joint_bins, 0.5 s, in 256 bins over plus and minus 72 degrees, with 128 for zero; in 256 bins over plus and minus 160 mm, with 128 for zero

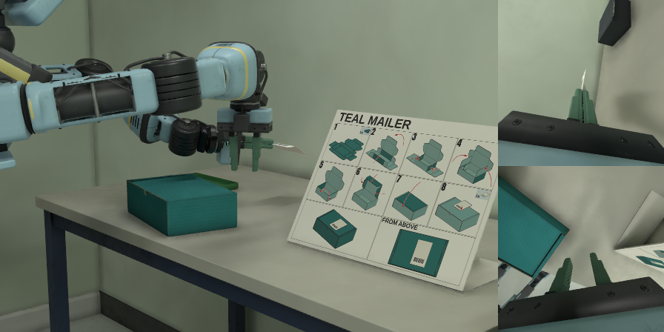R joints 129 13 -93 63 98 -93 -8, 619 -80 930, -1 0 -100, 85 -53 0, 34. L joints 125 28 -116 87 -6 -52 25, 763 141 935, 99 -11 -12, -12 1 -99, 0. Torso joints 346. Base. Camera 34 -1622 1235, 35 92 -18, 93 -36 -1

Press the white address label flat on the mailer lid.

128 128 128 127 128 128 128 79 128 128 128 128 128 128 128 0 128 83 159 136
